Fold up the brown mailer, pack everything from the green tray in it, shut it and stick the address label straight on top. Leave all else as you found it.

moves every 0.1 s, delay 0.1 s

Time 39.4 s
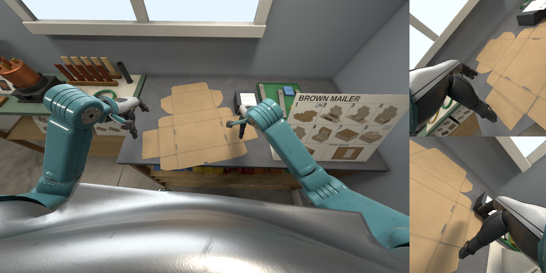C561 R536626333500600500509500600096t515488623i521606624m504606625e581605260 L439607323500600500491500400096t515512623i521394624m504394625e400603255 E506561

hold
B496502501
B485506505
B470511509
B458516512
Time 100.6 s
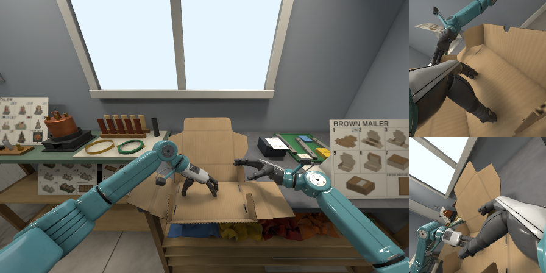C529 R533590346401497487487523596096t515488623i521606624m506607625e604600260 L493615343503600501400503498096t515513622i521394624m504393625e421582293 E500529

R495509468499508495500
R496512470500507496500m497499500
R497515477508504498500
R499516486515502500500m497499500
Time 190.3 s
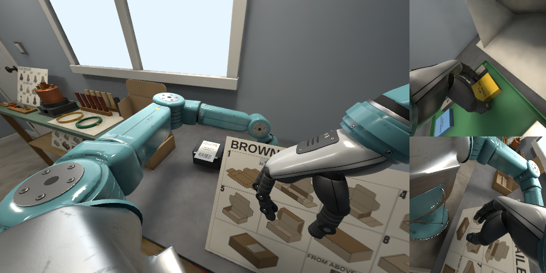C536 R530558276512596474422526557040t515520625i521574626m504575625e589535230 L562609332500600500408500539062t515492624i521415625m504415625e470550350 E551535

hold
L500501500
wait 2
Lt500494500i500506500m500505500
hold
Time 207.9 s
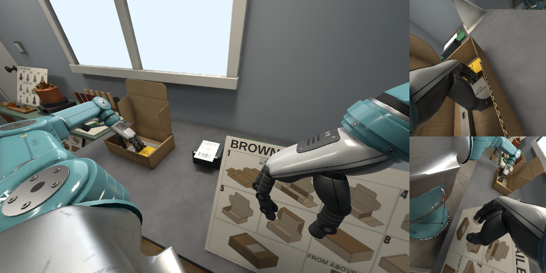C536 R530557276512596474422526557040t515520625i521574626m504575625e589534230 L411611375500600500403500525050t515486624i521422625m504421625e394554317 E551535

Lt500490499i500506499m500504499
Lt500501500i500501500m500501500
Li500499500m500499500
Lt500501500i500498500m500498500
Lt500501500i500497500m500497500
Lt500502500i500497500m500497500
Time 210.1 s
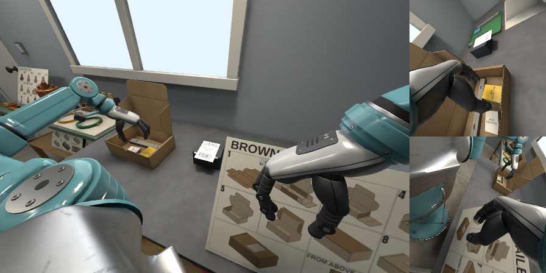C536 R530558276512596474422526557040t515520625i521574626m504575625e589535230 L432586365499600500404499471063t515492624i521415625m504414625e385553296 E551535

L558503491500512499500
L557503490499514499500
L557503490499514499500
L558503491500514499500
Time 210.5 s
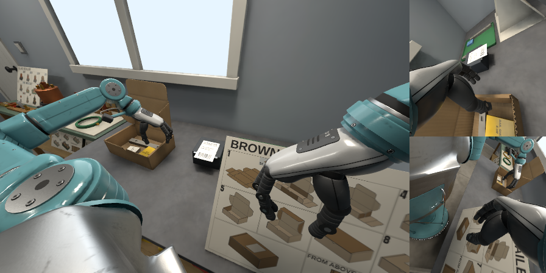C536 R530557276512596474422526557040t515520625i521574626m504575625e589535230 L456587361500600500401499489063t515492624i521415625m504414625e388551307 E551535

L558503491500514499500
L557502491500514499500
L557502493500513500500
L557502496500513500500
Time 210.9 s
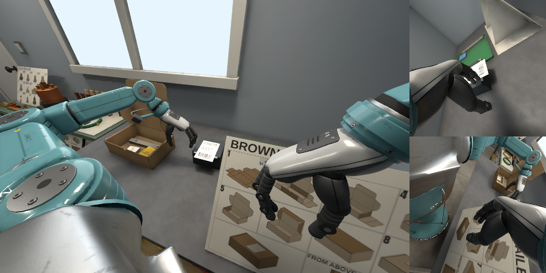C536 R530557276512596474422526557040t515520625i521574626m504575625e589535230 L480588357499600500400499509063t515492624i521415625m504414625e399548323 E551535

L558502500500512499500
L557502505500510499500
L556502511501509499500
L555501516501507499500
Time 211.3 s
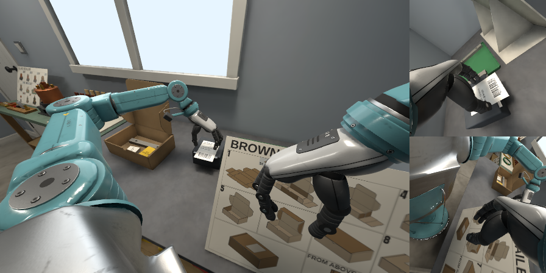C536 R530557276512596474422526557040t515520625i521574626m504575625e589535230 L504589359500600500403500525063t515492624i521415625m504414625e417547339 E551535

L555501520500506499500e556494527
L554501522500506500500
L550501522501505500500
L544504519501504499500
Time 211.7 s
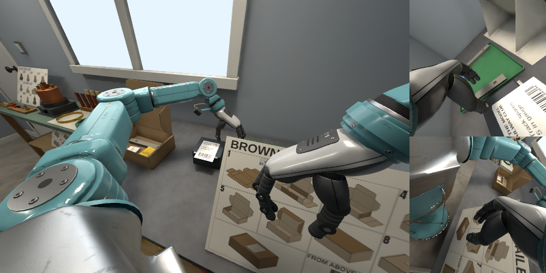C536 R530557276512596474422526557040t515520625i521574626m504575625e589535230 L527590368499600499406500533063t515492624i521415625m504414625e441545349 E551535

L532510515501503499500
L518520509
L506521504
L501511502501500500500
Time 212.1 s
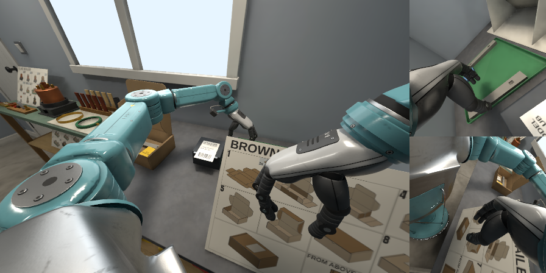C536 R530557276512596474422526557040t515520625i521574626m504575625e589535230 L536597372500600499407500536063t515492624i521415625m504414625e452548351 E551535

hold
hold
L499500500
L499502500t500497500i500503500m500503500
L501509499t500491500i500508500m500509500
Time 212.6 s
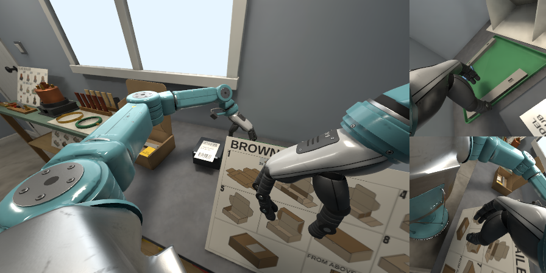C536 R530557276512596474422526557040t515520625i521574626m504575625e589535230 L536597372500600500407500536063t515492624i521415625m504414625e452548351 E551535

L502516499t500488500i500512500m500512500e501502500
L502520498t500489500i500512500m500512500
L502520499t500492500i500505500m500506500
L501518499t500497500i500503500m500504500
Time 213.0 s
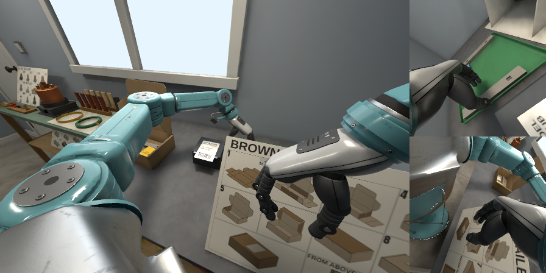C536 R530557276512596474422526557040t515520625i521574626m504575625e589535230 L537603372500600500407500536038t515481625i521427625m504427626e453550351 E551535

L501513499t500501500m500501500
L504508498t501497499i500505499m500503499
L507504497t500498500i500501500m501500500
L508502497t500496500i500502500m500502500
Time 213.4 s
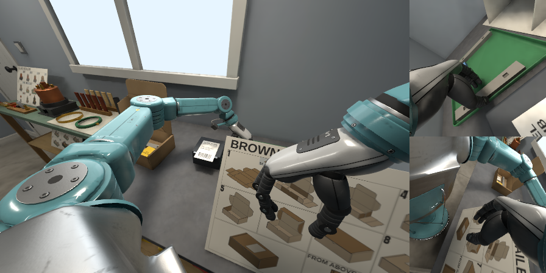C536 R530557276512596474422526557040t515520625i521574626m504575625e589535230 L538608371500600500407500536033t515478624i521431625m504430625e455551351 E551535

L507502497t500499500i500498500m500499500
L504503499i500499500
L499505500
L498506501
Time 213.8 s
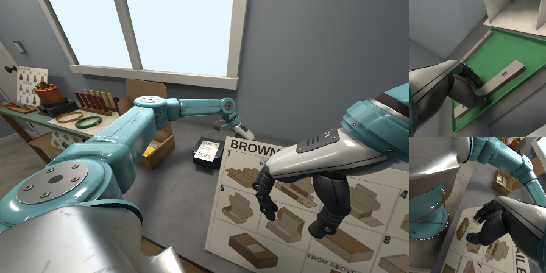C536 R530557276512596474422526557040t515520625i521574626m504575625e589535230 L540609370500600500407500536032t515477624i521430625m504429625e456552351 E551535

L499505501
L500503500
hold
hold
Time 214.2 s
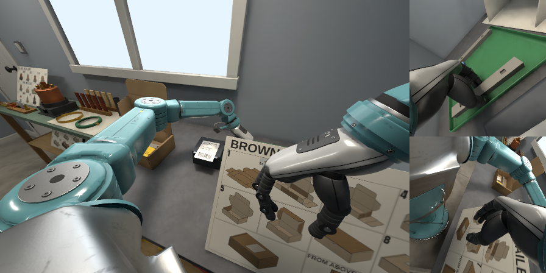C536 R530557276512596474422526557040t515520625i521574626m504575625e589535230 L540611370500600500407500536033t515477624i521429625m504429625e456553350 E551535

Lt500498500i500502500m500502500
Lt500495500i500504500m500505500
Li500504500
Lt500496500i500504500m500505500
Lt500496500i500504500m500505500
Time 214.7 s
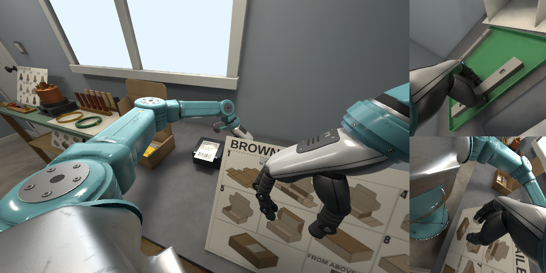C536 R530557276512596474422526557040t515520625i521574626m504575625e589535230 L540611370500600500407500536025t515473624i521433625m504434625e456553350 E551535

Lt500501500i500504500m501500500
Li500505500m500499500
Lt501486496i500507498m500505498
Lt503471490i499515494m500510496
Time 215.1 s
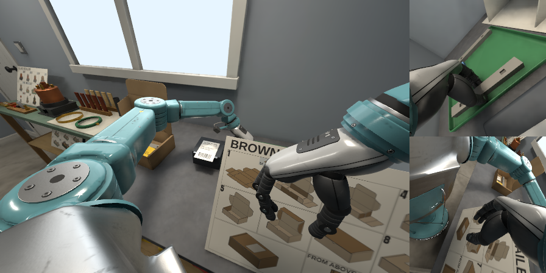C536 R530557276512596474422526557040t515520625i521574626m504575625e589535230 L540611370500600500407500536024t515474624i521437626m504434625e456553350 E551535

Lt505461483i499522490m500513495
hold
Lt504464484i500523490m501513495
hold
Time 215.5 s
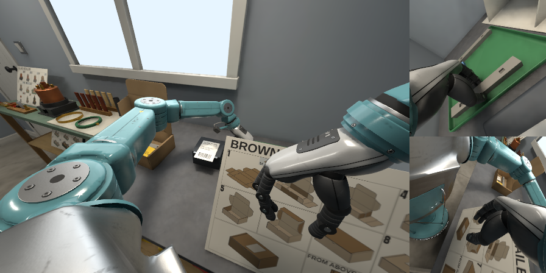C536 R530557276512596474422526557040t515520625i521574626m504575625e589535230 L540611370500600500407500536019t515470624i521437625m503436625e456553350 E551535

hold
L500482500
L500464500
L500452500e497480500
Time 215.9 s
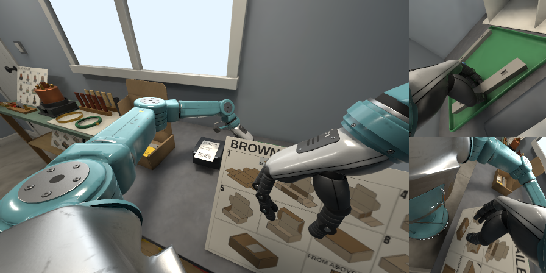C536 R530557276512596474422526557040t515520625i521574626m504575625e589535230 L540606370500600500407500536019t514471624i525438625m505435625e455550350 E551535

L498452500500499500500e497479500
L491462503500495500500t506464483m499514494
L480477507499489500500
L466489512499481500500
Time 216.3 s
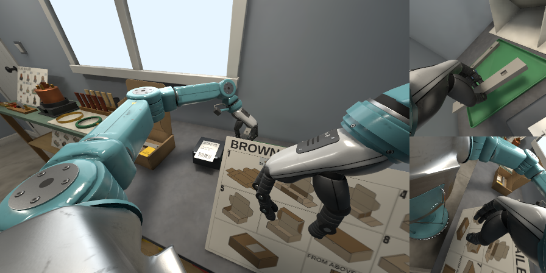C536 R530557276512596474422526557040t515520625i521574626m504575625e589535230 L537589371500600500405500531019t514471624i525438625m505435625e450544350 E551535

L454496513500475500500
L446500506500475500500
L444501496500478500500t507464483
L445501486500484500500
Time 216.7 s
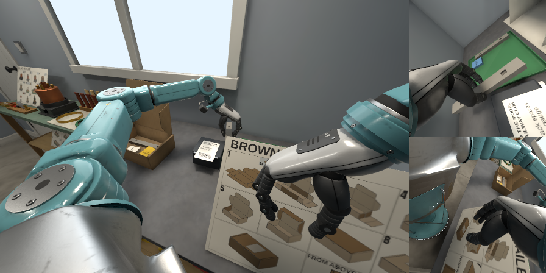C536 R530557276512596474422526557040t515520625i521574626m504575625e589535230 L518588375500600500400500498019t515470624i525438625m504435625e426545344 E551535

L448501478499489500500
L449501472499493500500
L451501470499494500500e453511463
L451501469499495501500i495523490m501514494e457513458
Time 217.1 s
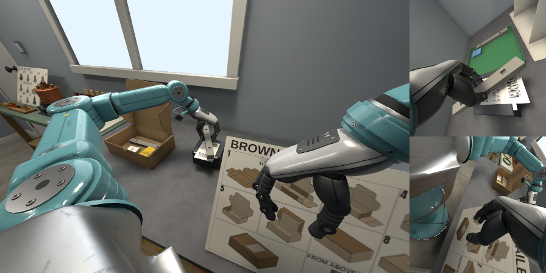C536 R530557276512596474422526557040t515520625i521574626m504575625e589535230 L495588365501600500402501482019t516471624i525438625m504436625e405549329 E551535

L451502469499495501500e461513454
L450502472499494501500e465512450
L449501477499492501500t506463483i490523489e468511446
L448501490499488500500e476511448
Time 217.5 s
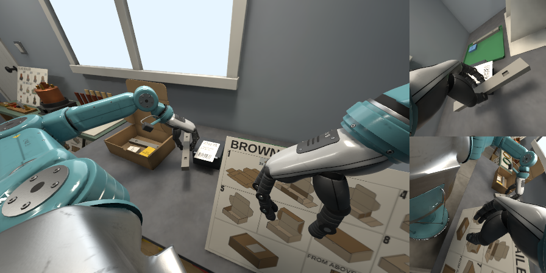C536 R530557276512596474422526557040t515520625i521574626m504575625e589535230 L475589353501600500404501473019t516472624i530441624m505436625e389554308 E551535

L447500504500483500500t508462482
L448500517499479501500i498522490m501511495
L449499526499476501500t505462482i500521491m501509496e492500474
L450500529500475501500e496499483
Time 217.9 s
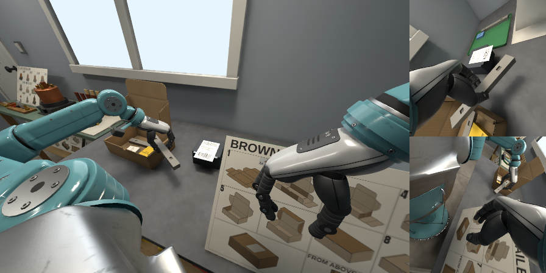C536 R530557276512596474422526557040t515520625i521574626m504575625e589534230 L453589355501600500414500449017t521471624i518437625m505440624e384556292 E551535

L450500530500474501500t499464484i502523491m500508497e497499487
L451500530500474501500e498498491
L452499530500475500500e499498496
L456499527500477500500t497465484i501525489
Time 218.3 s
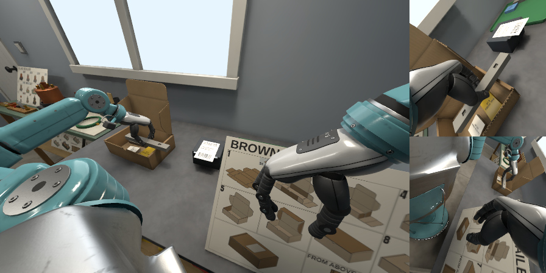C536 R530557276512596474422526557040t515520625i521574626m504575625e589535230 L432589368500600499439500421017t522469624i519435625m505439625e383555288 E551535

L463499523501481501500
L479500514501489501500
L493500506m500512494
hold
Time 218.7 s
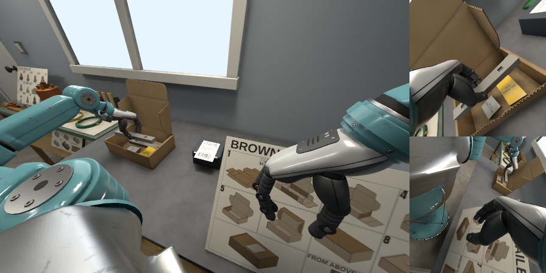C536 R530557276512596474422526557040t515520625i521574626m504575625e589535230 L419589375501600500458500409018t516470624i523437625m505436626e383554288 E551535

hold
hold
L506505510501498502500
L511511520502496503500
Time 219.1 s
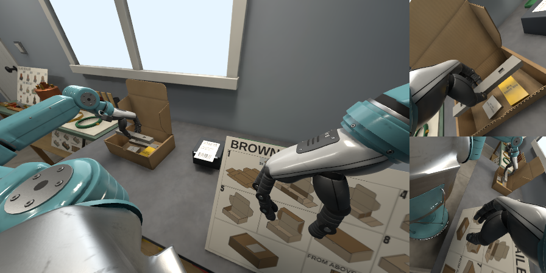C536 R530557276512596474422526557040t515520625i521574626m504575625e589535230 L419589376500600500459500409018t515470624i524437625m505436625e383554290 E551535

L513517525503496503500
L512521523503497502500
L508527515502498501500e504506512
L504531508e503508507
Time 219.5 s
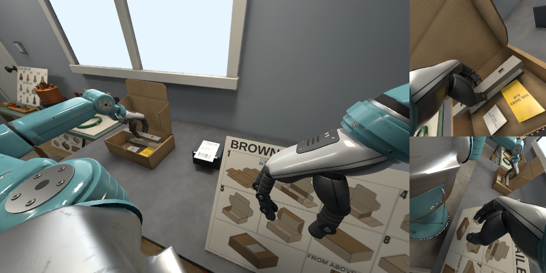C536 R530557276512596474422526557040t515520625i521574626m504575625e589535230 L424597386496600503463502407018t515470624i524437625m505436625e385554297 E551535

L501528503e502509503
L500520501e501505501
L500511500
Lt506465484i496524490m500514494
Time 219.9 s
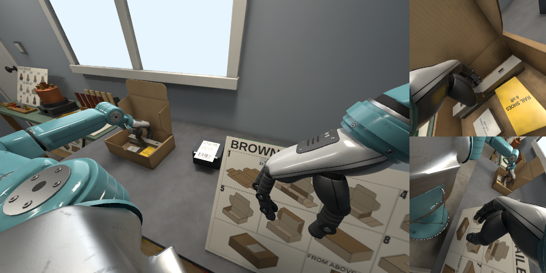C536 R530557276512596474422526557040t515520625i521574626m504575625e589535230 L425607387496600504464502407018t515470624i524437625m505436625e386556298 E551535

L500501499
hold
Li504522492
Lt501481494i503512497m501506498
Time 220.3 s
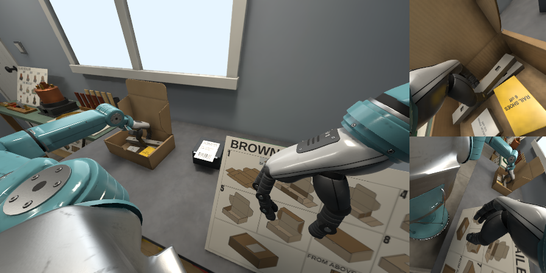C536 R530557276512596474422526557040t515520625i521574626m504575625e589535230 L425607387496600504464502407018t517470624i515437625m504438625e385556298 E551535

Lt498500500i499500500m500499500
Lt497501500i497500499m500498500
Lt497501500i498499500m500498500
Lt498501500i499499500m500498500
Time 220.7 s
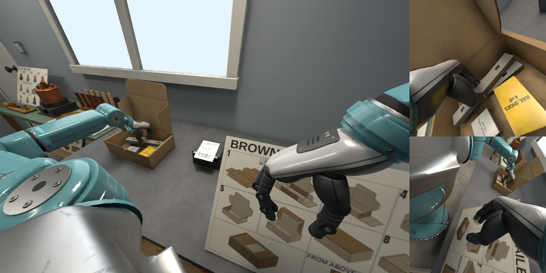C536 R530557276512596474422526557040t515520625i521574626m504575625e589535230 L425607387496600504464502407022t517472624i516434625m504436625e385556298 E551535

Lt499502500i499498500m500497500
Lt499506500i501496500m500495500
Lt499505500i502497500
Lt500502500i504498500
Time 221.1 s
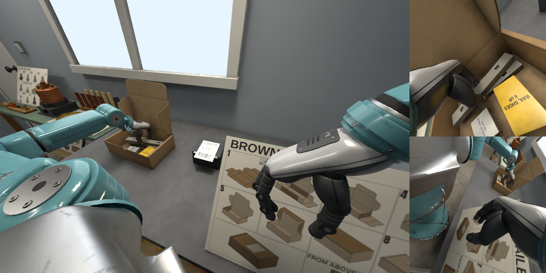C536 R530557276512596474422526557040t515520625i521574626m504575625e589535230 L425607387496600504464502407029t515476624i517431625m504432625e385556298 E551535

hold
L500491500i503500500
L500474500
L501462498500501500500
